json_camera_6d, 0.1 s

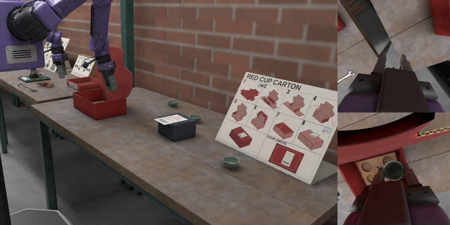R -277 -128 1568, 19 89 42, 56 25 -79, 56. L -583 -208 1803, 9 92 38, 6 38 -92, 40. Base. Camera 509, 2 -95 -31
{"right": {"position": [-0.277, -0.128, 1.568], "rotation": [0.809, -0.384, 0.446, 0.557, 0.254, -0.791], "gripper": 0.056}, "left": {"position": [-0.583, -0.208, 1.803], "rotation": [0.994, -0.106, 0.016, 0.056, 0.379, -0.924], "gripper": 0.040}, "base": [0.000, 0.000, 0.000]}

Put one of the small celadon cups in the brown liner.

{"right": {"position": [-0.288, -0.136, 1.591], "rotation": [0.769, -0.405, 0.494, 0.613, 0.249, -0.750], "gripper": 0.048}, "left": {"position": [-0.583, -0.208, 1.803], "rotation": [0.994, -0.106, 0.016, 0.055, 0.379, -0.924], "gripper": 0.040}, "base": [0.000, 0.000, 0.000]}
